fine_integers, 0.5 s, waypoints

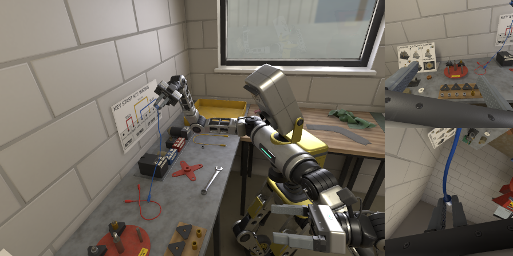R 514 -192 493, 58 80 -16, -68 37 -63, 12. L 326 370 384, 85 -51 -12, -51 -78 -35, 110. Base. Camera 573 646 839, -20 -85 -49, -96 27 -8
51406,-19225,49304,-12652,11856,1786,1238,32558,36964,38399,20418,-9824,20069,11000,0,0,0

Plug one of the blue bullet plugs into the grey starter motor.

33385,-29436,47572,-14204,10476,-4709,8,32556,36944,38362,20429,-9820,20068,11000,-14,0,0
